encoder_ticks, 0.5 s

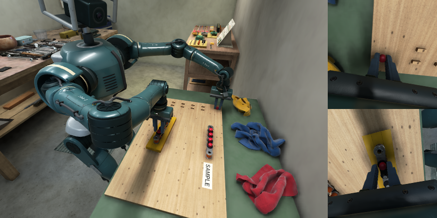R joints 101 32 -105 123 -87 77 5, 343 -84 931, 0 0 -100, -99 10 -1, 22. L joints 93 24 -114 53 -74 74 -70, 609 233 882, 0 0 -100, -99 10 0, 15. Torso joints 382. Base. Camera 492 -609 1444, -19 78 -59, 97 24 1
3199,2410,850,3447,1054,2927,2110,22,3110,2327,754,2651,1209,2895,1248,15,382,0,0,2048

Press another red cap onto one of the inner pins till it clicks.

3245,2492,884,3448,1117,2977,2025,40,3207,2369,729,2900,1205,2888,1434,0,383,0,0,2048
